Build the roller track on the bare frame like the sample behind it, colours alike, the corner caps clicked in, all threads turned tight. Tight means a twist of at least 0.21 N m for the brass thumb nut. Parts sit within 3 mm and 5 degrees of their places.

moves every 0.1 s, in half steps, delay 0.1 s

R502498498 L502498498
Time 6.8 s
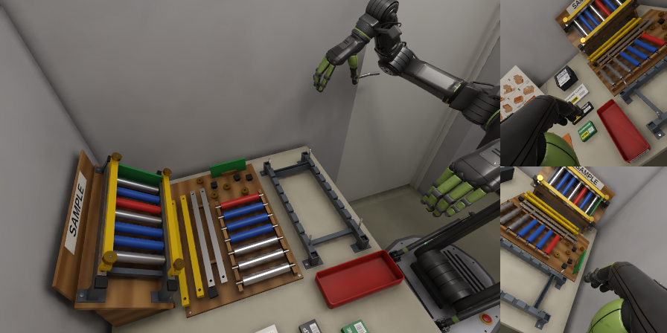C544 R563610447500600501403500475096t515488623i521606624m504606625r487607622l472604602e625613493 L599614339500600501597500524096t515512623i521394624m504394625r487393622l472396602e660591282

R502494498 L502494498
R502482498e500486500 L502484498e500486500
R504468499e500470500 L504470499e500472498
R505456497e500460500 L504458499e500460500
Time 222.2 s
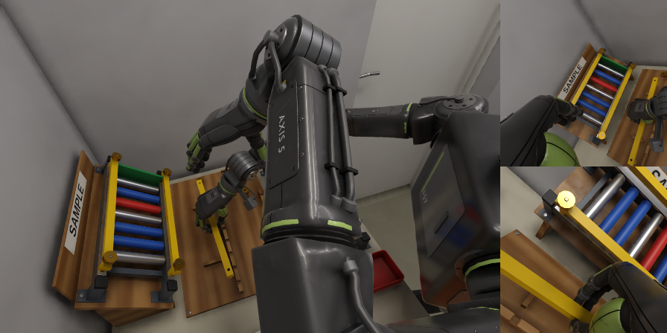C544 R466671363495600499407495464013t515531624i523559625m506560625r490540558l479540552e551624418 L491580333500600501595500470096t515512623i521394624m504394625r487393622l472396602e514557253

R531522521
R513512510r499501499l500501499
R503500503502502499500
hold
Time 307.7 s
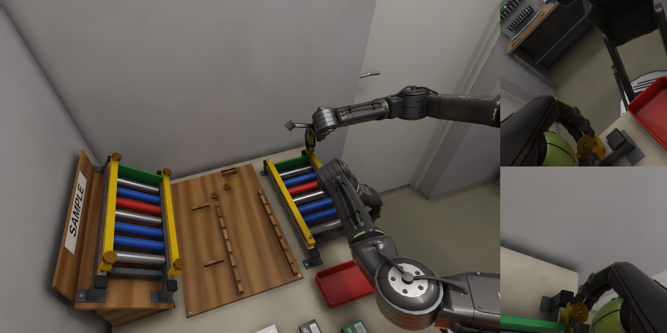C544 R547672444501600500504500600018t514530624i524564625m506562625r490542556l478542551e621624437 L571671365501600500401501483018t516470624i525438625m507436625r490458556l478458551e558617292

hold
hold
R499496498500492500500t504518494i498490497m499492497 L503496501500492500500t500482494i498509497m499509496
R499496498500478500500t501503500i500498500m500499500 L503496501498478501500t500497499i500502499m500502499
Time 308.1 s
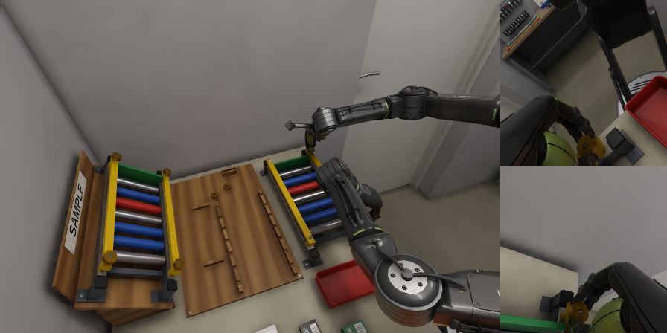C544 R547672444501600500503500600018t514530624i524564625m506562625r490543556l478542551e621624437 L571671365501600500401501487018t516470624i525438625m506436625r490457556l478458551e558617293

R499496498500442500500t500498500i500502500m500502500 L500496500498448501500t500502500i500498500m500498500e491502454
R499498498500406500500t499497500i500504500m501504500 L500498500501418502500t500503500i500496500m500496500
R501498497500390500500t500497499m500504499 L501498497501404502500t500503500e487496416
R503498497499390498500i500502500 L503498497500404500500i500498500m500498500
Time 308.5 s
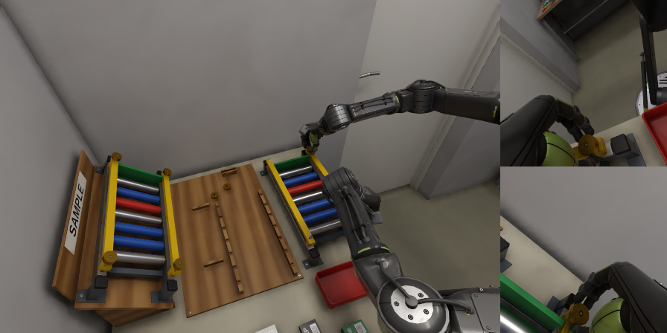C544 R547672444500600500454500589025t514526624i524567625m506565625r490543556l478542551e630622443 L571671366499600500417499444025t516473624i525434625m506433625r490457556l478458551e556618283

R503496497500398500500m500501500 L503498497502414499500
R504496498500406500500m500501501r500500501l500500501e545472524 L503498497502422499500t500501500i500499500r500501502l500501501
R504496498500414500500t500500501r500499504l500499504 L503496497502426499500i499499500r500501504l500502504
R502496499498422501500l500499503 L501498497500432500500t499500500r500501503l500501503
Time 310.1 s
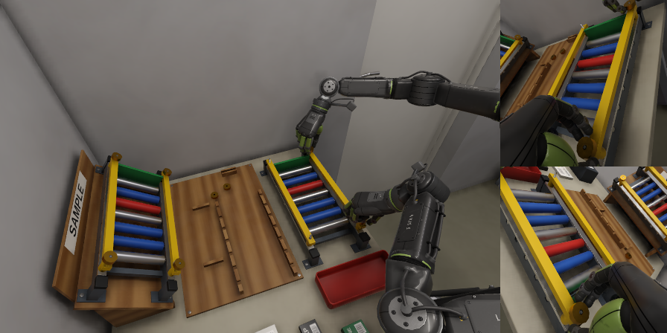C544 R547672444501600500432500426028t515525624i524568625m506569626r490541565l478539559e633618446 L571671366500600500589500453028t515475624i524432625m506432625r490460566l479461560e561629284

Rr500499501
hold
Rt500503500i500498500m500497500 L501498497i499502500m500502500
R502496499501504502500t500505500i500495500m500494500 L501498497500506500500t500497500i499505500m500504500
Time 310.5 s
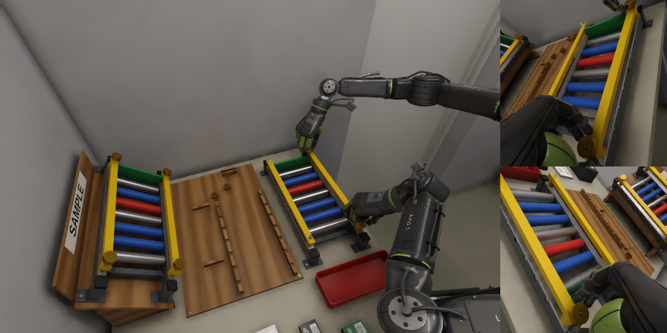C544 R547672444501600500432501426028t515525624i524568625m506569626r490540566l478539559e633618446 L571671365500600500588500453028t515475624i524432625m506432625r490460566l479461560e561629284

R502498499501512502500t500505500 L500498496501514502500m500504500
R503498497500536500500t500502500i500495500m500494500e531494515 L500498496501534502500i500505500m500504500
R503498497500562500500t501511497i499495499m500496498r500500499 L500498496500554500500t500502500i500502500m500504500
R503498497500576500500t503526491i498489496m499489494r500500497l501500498 L501498497502566499500t500491498i500505499m500504499e484468448
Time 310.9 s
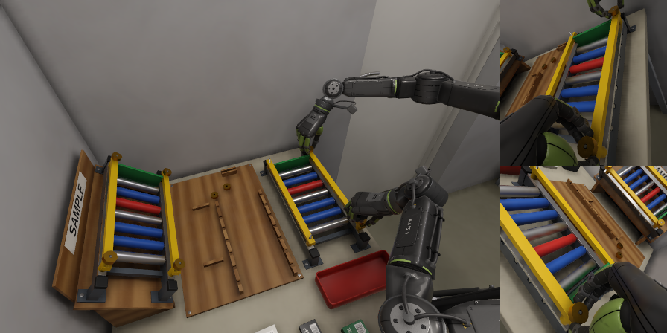C544 R547672444500600500419501441022t514527625i524564626m506564626r490540566l478539559e637617448 L571671365499600500578500438023t515474624i524436626m506436625r490460566l479461560e560628280

R503498497500578500500t506538483i497483493m499483491 L501500497502566499500t502476492i498512496m499509496r500500497l500500498
R503496497500574500500i497482493r500500497l501500497 L503498497500564500500t504464485i497518492m499515492
R500496496498572501500t506537483i497480493m500482492r500500497 L502498499499562498500t503471489i498516494m499512494r500500497l501500497
R500496496499574503500i497480492r500500497l501500497 L502498499499564498500t502477492i498514495m500509496r500500497
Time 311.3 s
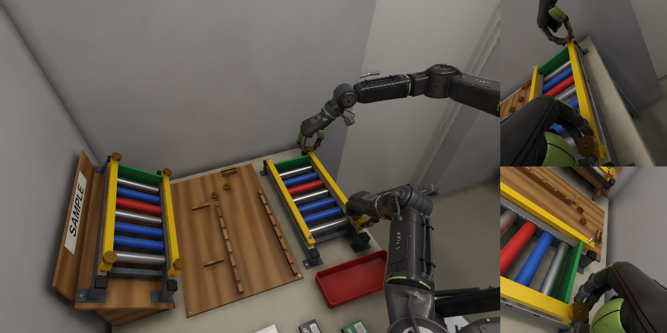C544 R547672445501600500400501494018t514531624i523564625m506563625r490540563l479539557e646614451 L571671365499600500539500408018t515471623i523436625m506439624r490460563l479461558e557621270

R500496496501576502500t506536483m499483492r500500497 L503498497502566499500l501499497e489452490
R500496496500578500500t506534485i498482493m498484492r500500497l500500498 L503498497502568499500r500500497
R499496494500580500500t506532486i498483494m498485493r500501497l500500498 L501498497500568500500
R500496496500582500500t506530487i498484494m499486493l500501498 L501496497500568500500t504473490i498516495m500511495r500499497l500500498
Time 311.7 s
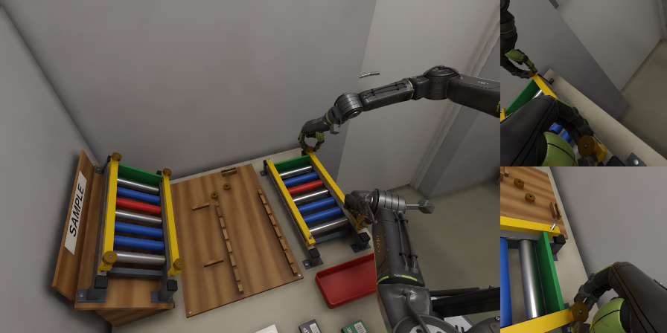C544 R547672444500600500409500542017t513531624i523564625m506562625r490540560l479539554e645615451 L571671365500600500496500400018t515471623i523436625m506439624r490460561l479460555e554612267

R498496496500584500500t506529488m500487494l500501498 L501496497502570499500t503477492i499514495m500509496l500500498
R498496496499590498500t506528489i498485495r499501499 L501496497502578499500t503473490i498516494m500511495r500499498l500500498e506534534
R498496496499594498500m500488495l500501499 L503496497500584500500t502476491i498516494m500510495r500499498l500499498
R498494496500586500500r500501499 L503498497500590500500t502477492i498515495m500509496
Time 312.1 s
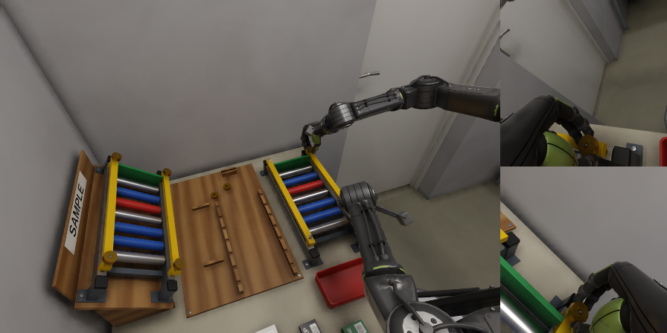C544 R547672444500600500460500592018t514530624i524563625m507562625r490541557l479540552e634620445 L571671365500600500439500421018t516470623i524436625m506439624r490459558l479460552e554614272

R498494496502574499500r500501499l500501499 L503496497500594500500t502476491i498516494m499510495r500499499
R499496498502546499500 L503496497500586500500m499511495r499499499l500499499
R499494498499518498500 L501496497500572500500t503477492i497514495m499510496e513492571
Rt508527490i498487496m499488495r500501499 L501496497500544500500r500499499
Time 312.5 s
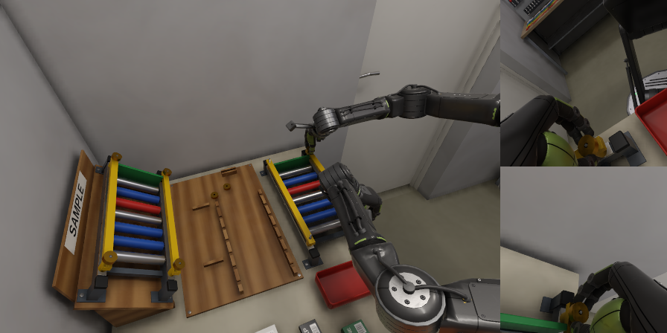C544 R547672444500600501503499600018t513530624i524563625m506563625r490542556l478541551e622623437 L571671366501600500403501474018t515470623i524436625m506438624r490458556l478458551e557617288

hold
L500496496501504502500
R498496496t507526490m500490495
R498496496500500500500t506522492i498489496m500491496 Lt502480493i499513496m500508496
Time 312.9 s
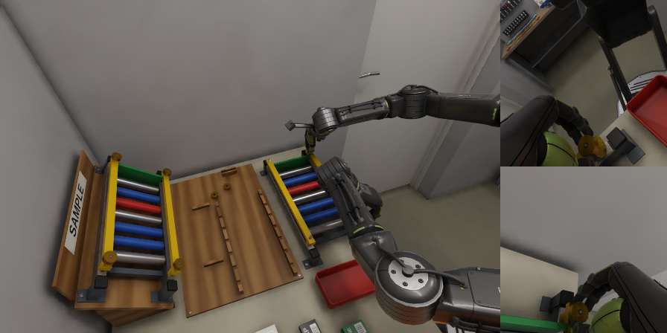C544 R547672444500600500504500600018t514530624i524563625m505562625r490543556l478541551e621623437 L571671365500600500401500488018t515470624i523436625m505439624r490457555l478458550e558616293

R499496498500494500500t502510498i499495499m500496499 L501496497500492500500t501492498i500505499m500503499
R499496498500484500500t500499500i500501500m500501500 L501496497500482500500t500501500i500499500m500499500
R499496498500452500500t500498500i500503500m500503500e534488527 L500498496500456500500t500503500i499497500m500497500
R499498498499412498500t500496500i500505500m500505500 L500498496500424500500t500503500i499497500m500497500
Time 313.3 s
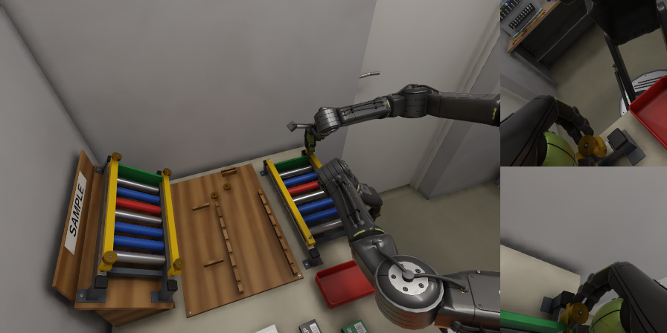C544 R547672444500600501494499600021t514528624i524565626m505563625r490543556l478541551e622623438 L571671366500600500403500478022t515472624i524435626m505437625r490457555l478458550e558616292

R503498497499392498500 L501498497501408502500e486496419
R507498495499390498500 L503498497501404502500i500499500
R506496498500398500500m500501500r500498502l500499501 L503498497502410499500
R502496499500406500500r500498506l500498505e547474523 L501498497502420499500m500499500r500500501
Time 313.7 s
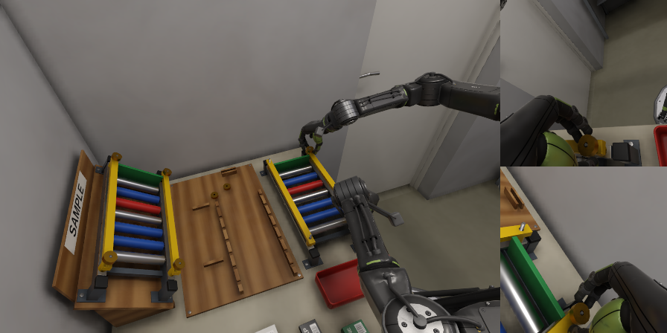C544 R547672444501600500432500573028t514524624i524569626m505567625r490543556l478541551e638619448 L571671365499600499432499427026t515474624i523432626m505434625r490457555l478458550e555615276

R502498499500414500500t501501500m501501500r500499505l500499504 L501498497502426499500m500498500r500501502l500501501
R501496502498422501500r500499503 L504498498502432499500m501498500r500502506l501502505e504514474
R500498500498426501500i500499500r500500502l501499503 L503498497500436500500r500501504l501503505e509536485
R502496499500428500500r500500502 L501500497500438500500i501500500r500501506l501501506
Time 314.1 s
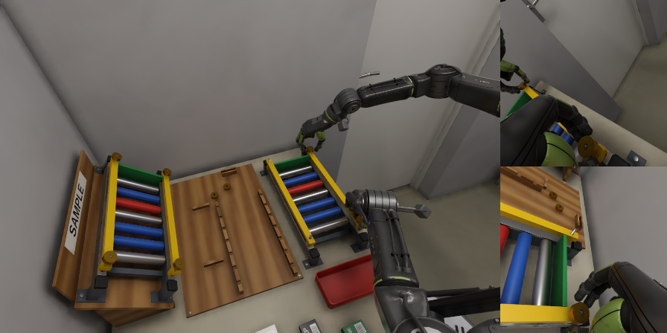C544 R547672444501600500400501509028t515525624i524569626m506568625r490540561l478540555e646614452 L571671365500600500488500401027t515474624i523432626m506433625r490459559l478460553e555614267

R501496497500428500500r500500502l501499503 L499498498500438500500t500500501r500501505
R499496498500428500500r500500502 L500498500500438500500l500500503
R501498497500428500500r500500502l500500502 L499498498501434502500m500499500
R501498497500430500500r500500502 L502498499500422500500r500500501l500500501
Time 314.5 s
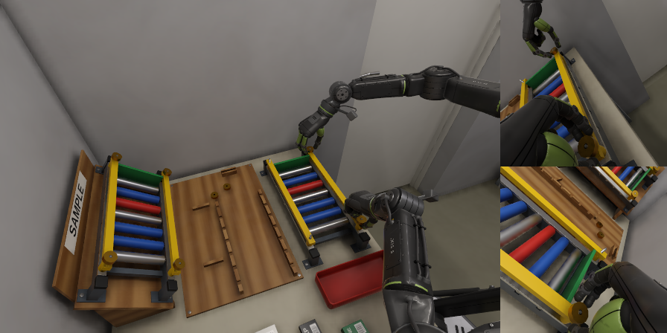C544 R547672444501600500407501463028t515525624i524568626m506568625r490540563l479539558e643615450 L571671365500600500528500404028t515475624i524432626m506432625r490460565l479461558e556621268

R503498497501438502500r500500502 L502498499500414500500
R503496497501462502500 L504498498501418502500e515530565
L504498498501432502500
R501496497500498500500 L504498498498462501500
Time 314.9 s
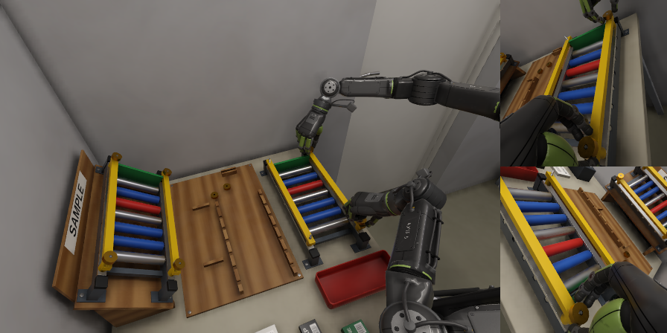C544 R547672444500600500431500427028t515525624i524568626m506568625r490540566l479539559e634617446 L571671365500600501582501442028t514475625i524432626m506431625r490460566l479461559e560629278

hold
L500500496500498500500
L500500496500500500500
L501498497
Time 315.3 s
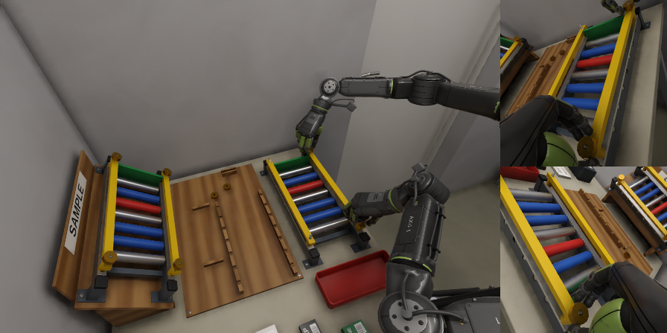C544 R547672444500600500432500427028t515525624i524568626m506568625r490540566l479539559e633617446 L571671365500600501588501452028t514475625i524432626m506431625r490460566l479461559e561631283

hold
R504498498502504499500t500505500i500494500m500495500 L502498499500504500500t501493500i500506500m500504501l500500501
R504498498502512499500 L501498497500512500500
R503496497500532500500t500505500i500494500m500495500e523494514 L500498496500528500500t500499500i500506500m500505500
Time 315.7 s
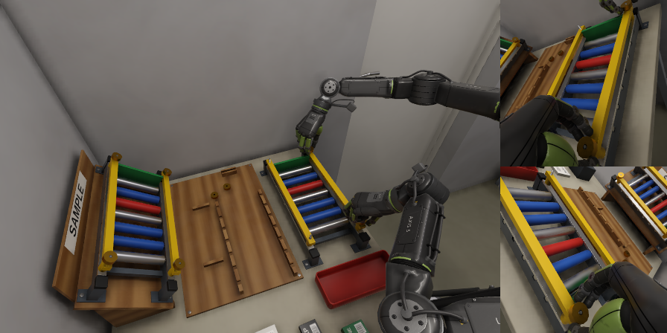C544 R547672444500600500430501429023t515527625i524565626m506566625r490540566l479539559e634617446 L571671365500600500586500449025t515473625i524435626m506433626r490460566l478461559e561630283

R501496497500558500500t500502499i499498499m500499499 L498498496500550500500t500496499i500502499m500501499
R501498497500574500500t503516495i498492497m500493497r500500499l500501499 L499498498500564500500t501482495i498508497m500506497r500500499l501500498
R503498497501576502500t505530489i497485495m499487494r500500497l501500497 L501498497500566500500t502469489i497514495m499512495r500500497e486468452
R503496497501572502500t506538483i497480493m499483492 L501498497502562499500t504461483i497519493m499516493l501500497
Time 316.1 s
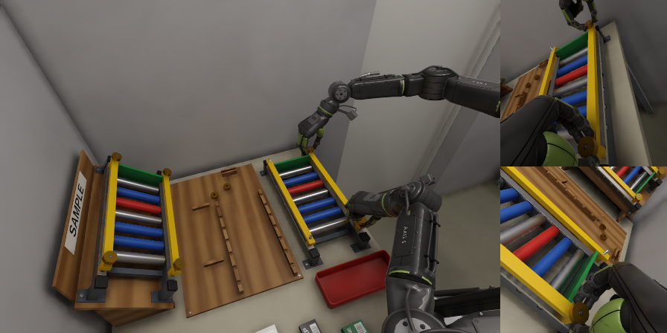C544 R547672444501600501406501466020t514529624i524564625m506564625r490540565l478539559e642615450 L571671365500600500561500421020t515471625i524436625m506437625r490460565l479461559e559627275

R500496496498570501500i497479492m499483492r500500497l501501497 L499498498502560499500t503463483r500500497
R500496496498572501500t506536483i496478491m499482492r500500497l501500497 L499498498502562499500t503464484r500500497l500500497
R500496496500576500500i496479492l500500498 L499498498500566500500t502466485i497517494m500513494e486450489
R500496496500580500500t507533486i496481493m499484493r500500497l500500498 L499498498500568500500t502469487i497515494m500512494r500500497l500500498
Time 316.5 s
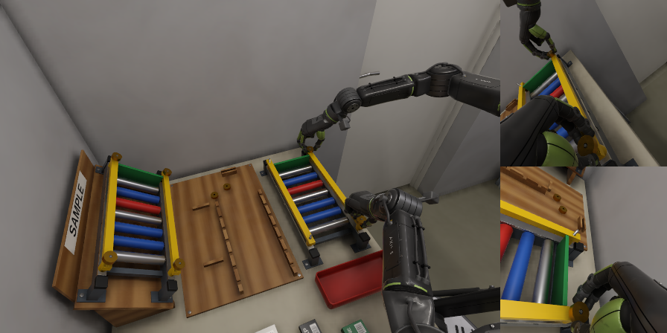C544 R547672444501600500401500512017t513531624i525563626m506563625r490540562l479540555e646613452 L571671365500600500524500403018t516470625i525437625m505438624r491460562l479461556e556620267

R500496496500582500500t507530487i497482493m500486493l500500498 L499498498500570500500t501472489i497514495m500511495r500500497l500499498
R498496496500584500500t507528489i496483494m501487494r499500497l500501498 L499496498502570499500t501474490i497513495m500510496l500499498
R498496496500586500500t506525490i497484494m501489495r499501498l500501498 L500496500501572497500t501476491i497513496m500510496r499499498l500499498
R498496496499592498500t506525491i497485495m500490496r500501498 L500496500500580500500t500476491m500509496l500499498
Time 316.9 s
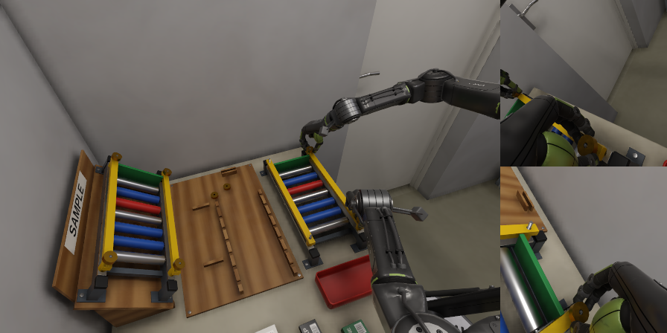C544 R547672444500600500431500572018t514530624i524563626m506563625r490540558l479540553e640617449 L571671365500600500466500406018t516469625i525437625m505437625r491460558l479460553e554612268

R498496496499598498500t505524491i498486495l500501499 L500496500500586500500t500477492
R498494496502590499500t505525491i498485495r500501499e425510454 L500496500499590498500r500499499
R501494497502572499500 L500496500499594498500
R501494497501546497500t506527490m500489495r499501499l500501499 L502496499502588499500
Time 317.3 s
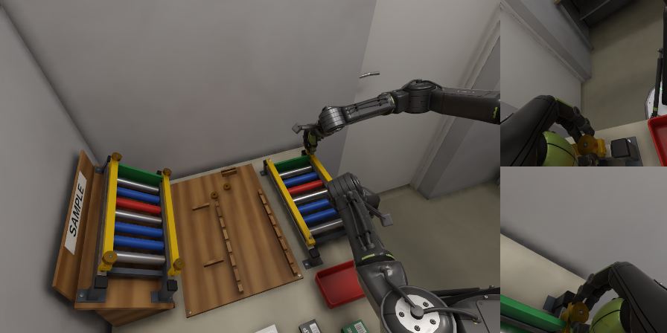C544 R547672444500600501490499600018t514530624i524563626m506563625r490541557l478541551e626621441 L571671365500600500416500446018t516469624i525436626m505437625r490459557l478459552e555616279

L502496499500572500500t500476491i497515495m500511496r500498499l500499499
L502496499500544500500
L502494499500518500500
hold
